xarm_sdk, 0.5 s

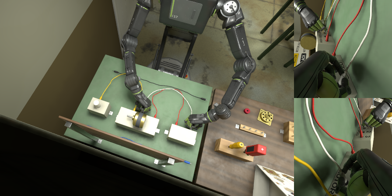R 633 -62 35, 62 -4 -79, -2 100 -7, 2, tips 19 34 107, 19 56 108, 6 45 63, -10 43 56, -22 41 51. L 635 247 32, 61 -5 -79, 7 100 0, 1, tips 21 -35 107, 19 -57 108, 7 -45 63, -10 -43 56, -22 -42 51. Base. Camera 926 46 1057, -36 -10 -93, -32 95 2
right.set_servo_cartesian([633.2, -61.9, 35.2, -174.9, 37.9, -175.7])
right.set_gripper_position(14)
right.move_thumb(19.1, 33.8, 106.9)
right.move_index(18.8, 56.1, 108.0)
right.move_middle(6.4, 44.6, 63.2)
right.move_ring(-9.9, 43.1, 56.4)
right.move_little(-21.7, 41.3, 51.3)
left.set_servo_cartesian([635.4, 246.8, 32.2, -179.8, 37.5, 175.9])
left.set_gripper_position(6)
left.move_thumb(20.6, -35.2, 106.9)
left.move_index(19.0, -56.7, 107.6)
left.move_middle(6.7, -44.9, 63.3)
left.move_ring(-10.1, -42.6, 56.5)
left.move_little(-22.2, -42.0, 51.1)
base.move(0.0, 0.0, 0.0)

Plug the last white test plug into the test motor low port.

right.set_servo_cartesian([636.4, -62.1, 36.2, -174.8, 38.5, -175.6])
right.set_gripper_position(0)
right.move_thumb(20.6, 56.4, 92.5)
right.move_index(23.6, 35.2, 91.2)
right.move_middle(6.2, 44.6, 63.6)
right.move_ring(-10.0, 43.3, 56.0)
right.move_little(-21.4, 41.3, 51.3)
left.set_servo_cartesian([639.6, 248.8, 35.6, -179.9, 38.2, 176.0])
left.set_gripper_position(0)
left.move_thumb(20.6, -57.4, 92.5)
left.move_index(23.1, -35.6, 92.4)
left.move_middle(6.6, -44.9, 63.2)
left.move_ring(-10.4, -42.5, 56.5)
left.move_little(-21.7, -42.2, 51.5)
base.move(0.1, 0.0, 0.0)
